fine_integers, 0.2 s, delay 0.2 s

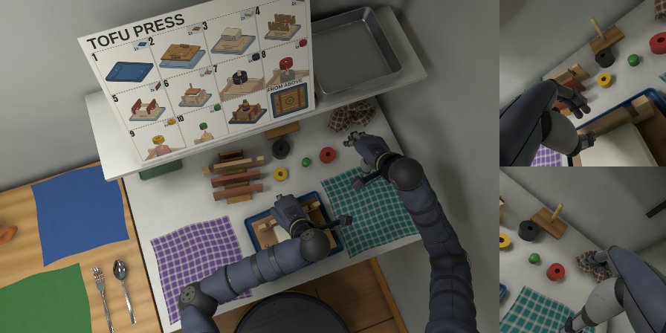R 551 -310 175, 0 0 -100, 100 0 0, 96, tips 15 -12 123, 21 106 124, 4 106 125, -13 107 122, -28 104 102. L 484 -91 117, 3 0 -100, -99 -11 -3, 27, tips 15 -26 124, 24 -68 125, 6 -67 125, -10 -40 66, -21 -39 60. Base. Camera 341 84 1180, 28 -11 -96, -33 -94 1
55062,-31049,17522,-22214,-22209,4,9600,1492,-1203,12306,2112,10565,12424,394,10633,12532,-1256,10668,12163,-2816,10435,10223,48441,-9129,11691,-23189,20854,-397,2668,1514,-2579,12417,2367,-6757,12534,639,-6737,12546,-982,-4022,6605,-2118,-3921,5953,0,0,0

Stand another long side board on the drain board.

55058,-31033,17514,-22218,-22212,3,9600,1492,-1200,12307,2112,10562,12425,393,10631,12533,-1256,10666,12164,-2816,10434,10224,49328,-8728,11721,-23189,20859,-399,2675,1499,-2555,12415,2391,-6771,12543,637,-6756,12553,-985,-4035,6525,-2105,-3933,5979,-1,1,0
